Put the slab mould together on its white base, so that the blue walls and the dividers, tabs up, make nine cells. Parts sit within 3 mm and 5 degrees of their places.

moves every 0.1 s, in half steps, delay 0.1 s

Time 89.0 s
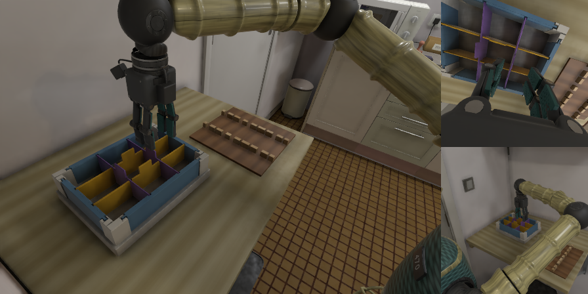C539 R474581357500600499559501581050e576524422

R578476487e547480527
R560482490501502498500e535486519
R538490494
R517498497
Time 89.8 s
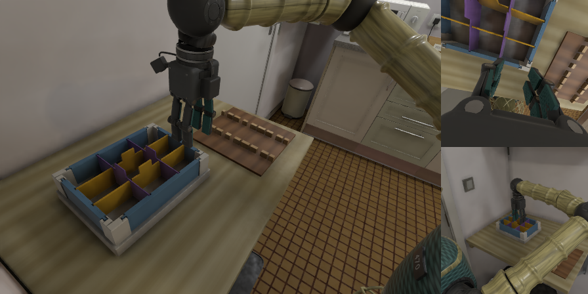C539 R492576354500600499559501580050e587520429

hold
hold
hold
hold
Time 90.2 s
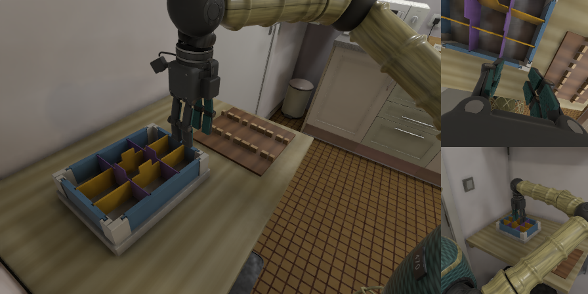C539 R492576354500600499559501580050e587520428

hold
hold
hold
hold
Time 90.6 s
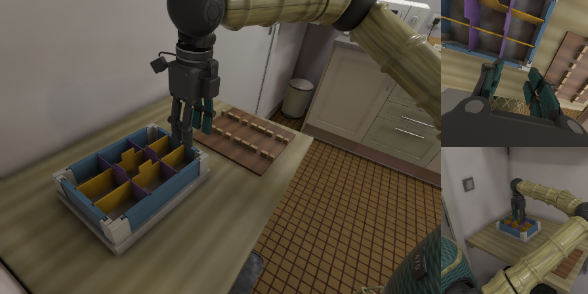C539 R492576354500600499559501580050e587520428

done
